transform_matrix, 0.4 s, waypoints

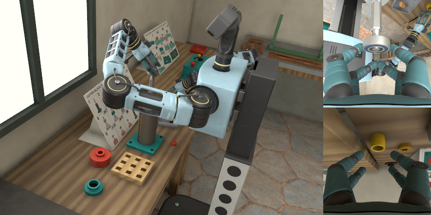R 374 -431 73, 67 -10 -73, 15 99 0, 50, tips 19 -33 131, 19 33 131, -19 33 131, -19 -33 131. L 332 -23 421, -55 -40 -73, 59 -81 0, 45, tips 18 29 130, 19 -32 131, -19 -5 125, -19 6 125. Base. Camera -81 1073 954, 26 -80 -53, -92 -37 11
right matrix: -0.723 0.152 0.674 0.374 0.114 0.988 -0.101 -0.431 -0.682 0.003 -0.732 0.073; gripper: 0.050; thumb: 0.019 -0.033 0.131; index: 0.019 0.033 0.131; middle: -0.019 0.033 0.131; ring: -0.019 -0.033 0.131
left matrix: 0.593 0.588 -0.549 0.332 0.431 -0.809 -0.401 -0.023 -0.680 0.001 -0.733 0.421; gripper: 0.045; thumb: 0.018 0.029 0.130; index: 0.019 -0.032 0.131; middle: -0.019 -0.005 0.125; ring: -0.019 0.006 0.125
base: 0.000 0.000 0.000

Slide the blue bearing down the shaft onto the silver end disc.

right matrix: -0.723 0.153 0.674 0.374 0.113 0.988 -0.102 -0.431 -0.682 0.002 -0.732 0.073
left matrix: 0.595 0.589 -0.547 0.333 0.431 -0.808 -0.400 -0.022 -0.678 0.002 -0.735 0.334; gripper: 0.030; thumb: 0.018 0.003 0.122; index: 0.019 0.008 0.115; middle: -0.019 0.006 0.119; ring: -0.019 -0.005 0.119
